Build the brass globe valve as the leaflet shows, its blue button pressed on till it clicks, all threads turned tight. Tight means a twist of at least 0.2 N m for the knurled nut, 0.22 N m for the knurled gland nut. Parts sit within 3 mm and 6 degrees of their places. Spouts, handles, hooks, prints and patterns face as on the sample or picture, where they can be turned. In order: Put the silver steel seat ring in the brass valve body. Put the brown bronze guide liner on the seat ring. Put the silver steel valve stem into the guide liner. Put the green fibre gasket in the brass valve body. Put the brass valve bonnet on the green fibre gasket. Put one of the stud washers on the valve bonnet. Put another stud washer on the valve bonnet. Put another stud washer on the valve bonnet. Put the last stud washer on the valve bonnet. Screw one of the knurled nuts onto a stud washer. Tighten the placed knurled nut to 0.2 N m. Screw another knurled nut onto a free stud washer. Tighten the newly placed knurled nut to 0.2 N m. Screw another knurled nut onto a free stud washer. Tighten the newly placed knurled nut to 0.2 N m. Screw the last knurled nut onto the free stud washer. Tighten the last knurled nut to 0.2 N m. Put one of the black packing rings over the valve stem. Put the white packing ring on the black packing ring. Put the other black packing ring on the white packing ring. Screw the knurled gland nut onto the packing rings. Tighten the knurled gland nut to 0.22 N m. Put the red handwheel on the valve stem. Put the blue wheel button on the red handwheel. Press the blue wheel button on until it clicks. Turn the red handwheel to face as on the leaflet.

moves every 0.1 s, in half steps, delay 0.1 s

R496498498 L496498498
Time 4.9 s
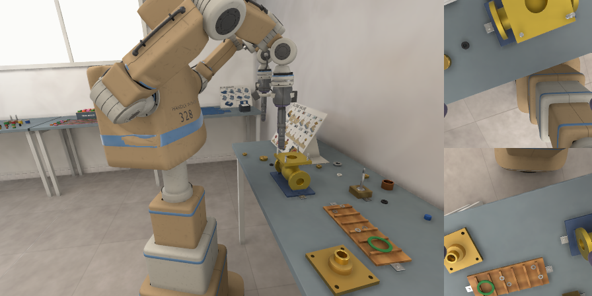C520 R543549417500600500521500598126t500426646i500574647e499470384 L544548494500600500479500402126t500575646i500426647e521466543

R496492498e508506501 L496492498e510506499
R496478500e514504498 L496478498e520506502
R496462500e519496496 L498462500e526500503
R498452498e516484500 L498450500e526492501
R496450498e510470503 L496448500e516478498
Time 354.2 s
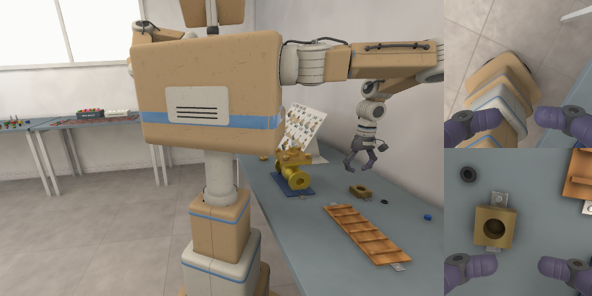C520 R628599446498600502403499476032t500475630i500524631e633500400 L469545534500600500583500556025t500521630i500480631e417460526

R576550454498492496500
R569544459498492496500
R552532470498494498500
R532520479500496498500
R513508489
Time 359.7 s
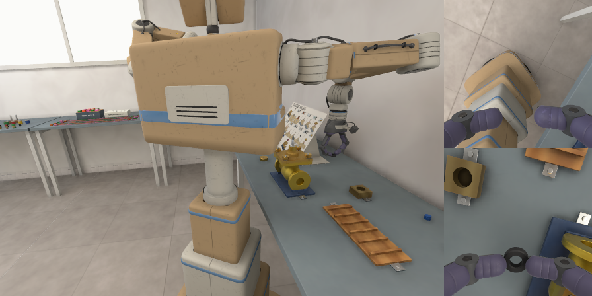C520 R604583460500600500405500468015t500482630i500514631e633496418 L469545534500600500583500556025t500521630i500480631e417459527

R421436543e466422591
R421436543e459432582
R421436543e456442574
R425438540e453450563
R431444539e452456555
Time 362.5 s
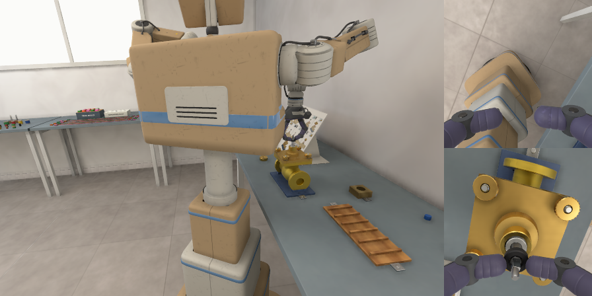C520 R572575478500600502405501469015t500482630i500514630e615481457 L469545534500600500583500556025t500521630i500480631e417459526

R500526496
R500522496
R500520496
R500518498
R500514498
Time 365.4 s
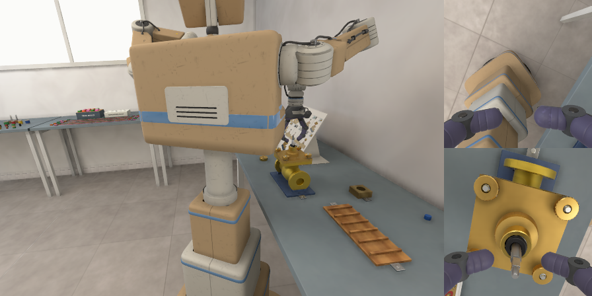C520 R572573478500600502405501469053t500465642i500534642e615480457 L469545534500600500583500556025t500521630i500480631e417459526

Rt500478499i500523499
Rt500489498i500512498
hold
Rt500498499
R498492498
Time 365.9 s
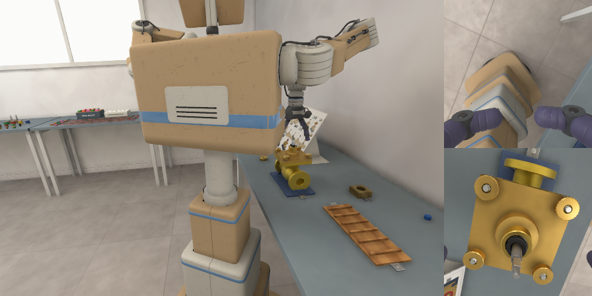C520 R572573478500600502405501469126t500426646i500573647e615480456 L469545534500600500583500556025t500521630i500480631e417459526

R498480498
R500474496t500512500i500488500
R500474496
R498482498498500500500t500511500i500489500
R498490500496500500500t500507499i500490499
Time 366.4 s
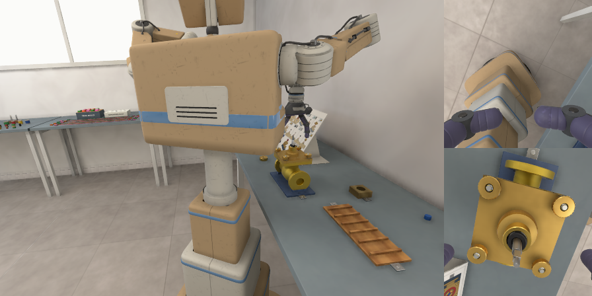C520 R572569478500600503405501469112t500435647i500564647e615477455 L469545534500600500583500556025t500521630i500480631e417459526

R498496500496500500500t500506500i500489500
Rt500505500i500489500
Rt500506500i500488500
Rt500507500i500489500
Rt500508500i500489500
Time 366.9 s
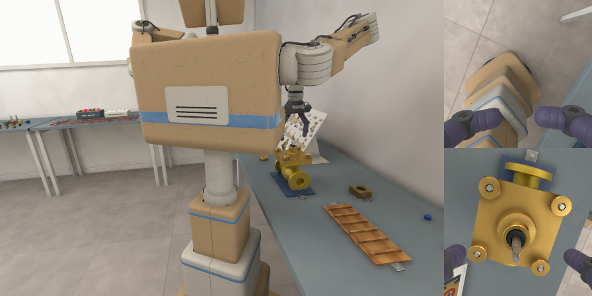C520 R572568478500600500405500469087t500445646i500548647e614476455 L469545534500600500583500556025t500521630i500480631e417459526

Rt500508500i500495500
Rt500508500i500495500
Rt500508500 B502500507
Rt500508500 B506501522
Rt500501500i500494499 B510501540
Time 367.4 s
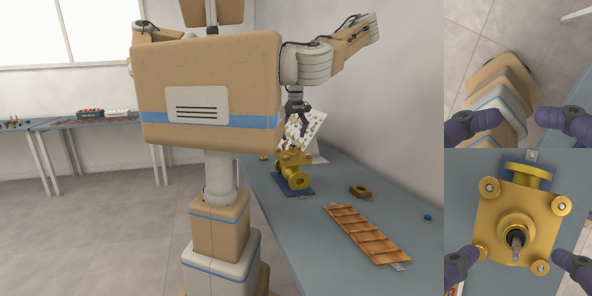C520 R572568479500600500405500468064t500458646i500538647e614476457 L468545534500600500582500557025t500521630i500480631e417459526

Rt500501500i500499500 B514502554
Rt500502500 B516502560
B516503558
B513502549
B509501534
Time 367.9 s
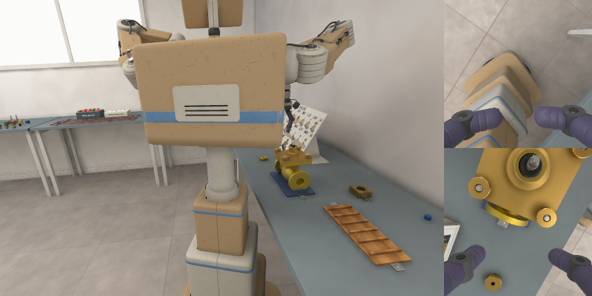C520 R564569500500600500413500451057t500462646i500536647e610476485 L452545535500600499570500571025t500521630i500480631e403459517

B504501516
hold
hold
hold
hold
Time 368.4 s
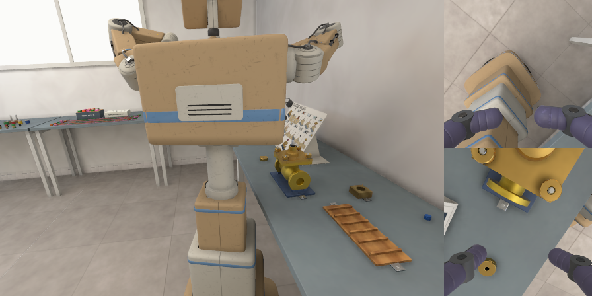C520 R560568506500600500416500446057t500463646i500536647e607476495 L446545534500600500566500575025t500521630i500480631e398459513

hold
hold
hold
R499508508
R497522524
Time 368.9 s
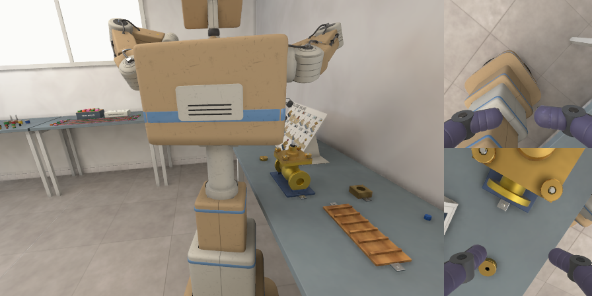C520 R560568506500600500416500446057t500463646i500536647e607476495 L446545534500600500566500575025t500521630i500480631e398459514

R493538542
R492550555
R491560563
R490564569
R490564571
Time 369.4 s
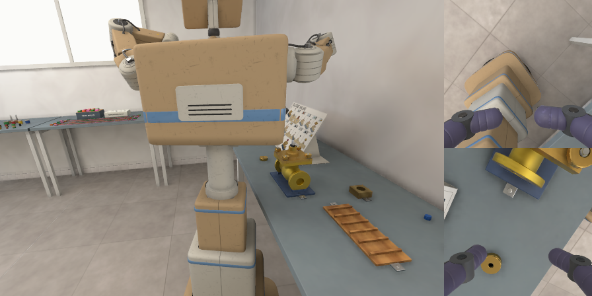C520 R558580518500600499416500446057t500463646i500536647e602485500 L446545534500600500566500575025t500521630i500480631e398459514

R492566572
R490566571
R490562569
R491560565
R492552557
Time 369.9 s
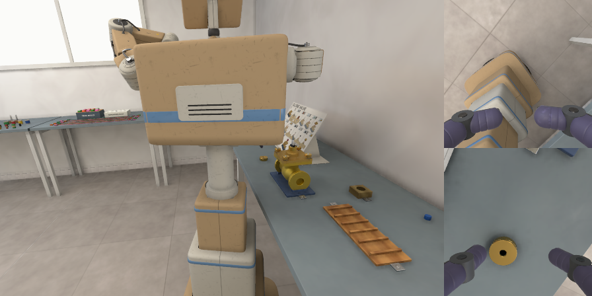C520 R556598538500600499416500446057t500463646i500536647e590498508 L446545534500600500566500575025t500521630i500480631e398459513

R493538542
R497524526
R499510512
hold
hold
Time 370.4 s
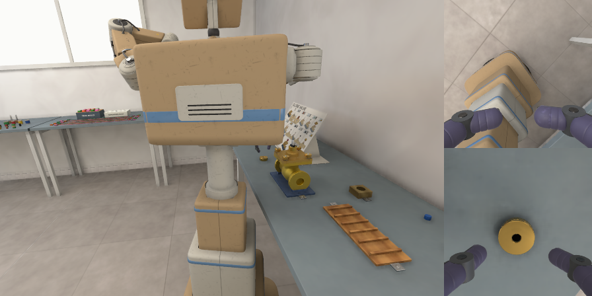C520 R554607548500600500416500446057t500463646i500536647e580506510 L446545534500600500566500575025t500521630i500480631e398459513

hold
R500516498
R500534498
R500548496
R502552498
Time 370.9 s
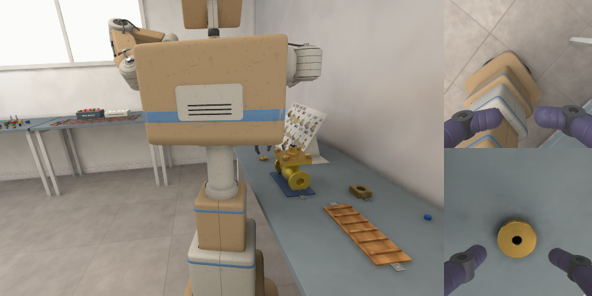C520 R554610548500600500416500446057t500463646i500536647e578509510 L446545534500600500566500575025t500521630i500480631e398459513

R502540498
R502524496
R500510496
hold
hold
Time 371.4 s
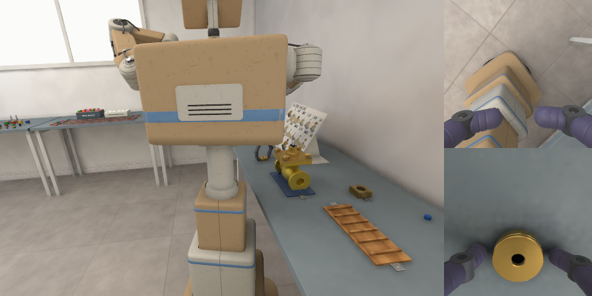C520 R554620548500600500416500446056t500463646i500536647e575516509 L446545534500600500566500575025t500521630i500480631e398459513

Rt500506500i500494500
Rt500512500i500488500
Rt500512500i500488500
Rt500503499i500495499
Rt500510496i500483495
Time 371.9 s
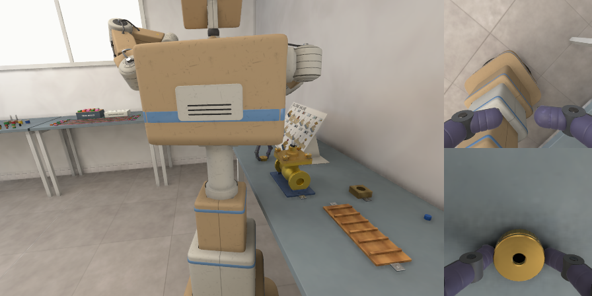C520 R554620548500600500416500446041t500472647i500530647e575516509 L446545534500600500566500575025t500521630i500480631e398459513

Rt500520492i500469488
Rt500526490i500463484
hold
Rt500527490i500462483
hold
Rt500526490
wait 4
R503496494
hold
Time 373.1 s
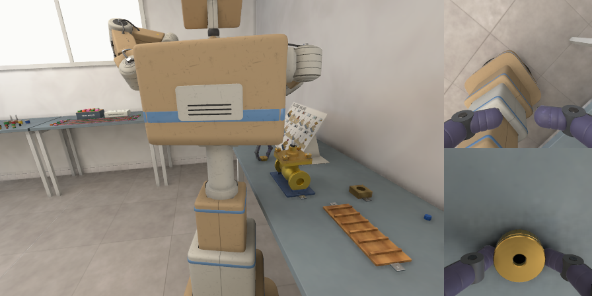C520 R554621548500600500416500446038t500474645i500528646e575517509 L446545534500600500566500575025t500521630i500480631e398459513

hold
R500496498
R500488498500498500500
R498472496
R493452491500492500500
R485434486500480500500
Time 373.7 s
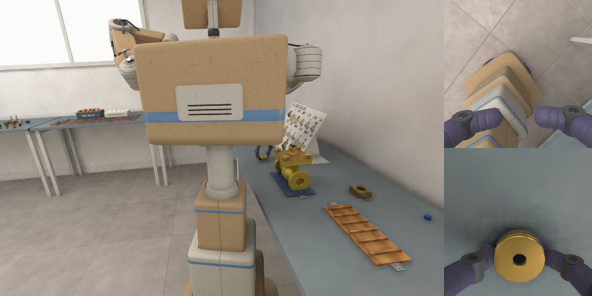C520 R554618548500600500416500445038t500474645i500528646e576515509 L446545534500600500566500575025t500521630i500480631e398459513

R480422482500468500500
R476418479500464500500
R476418479498464500500
R474416479498462500500
R472414479498462500500
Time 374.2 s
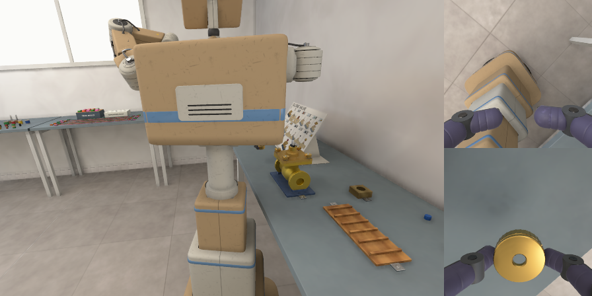C520 R549599544500600501433501425038t500474645i500528646e580500510 L446545534500600500566500575025t500521630i500480631e398459513

R472416479500462500500
R474416479500464500500
R474416479498464500500
R474416477498462500500
R474416479498462500500
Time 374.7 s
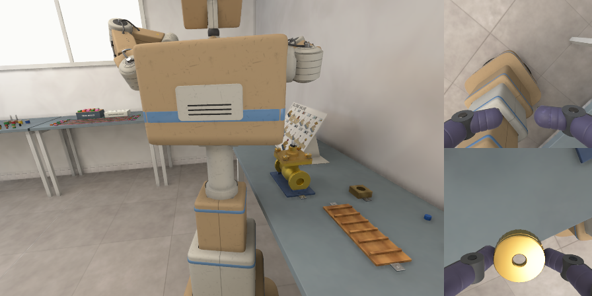C520 R542578540500600501463501407038t500474645i500528646e580484509 L446545534500600500566500575025t500521630i500480631e398459513

R474420479498464500500
R476424479500466500500
R480438484500474502500
R487458489498482502500e487470489
R495474493498490500500
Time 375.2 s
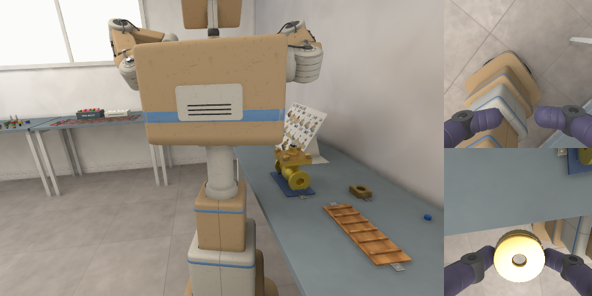C520 R535558535500600501493501400038t500474645i500528646e577470505 L446545534500600500566500575025t500521630i500480631e398459513

R500488496500496500500
hold
R502498496
hold
B499500497
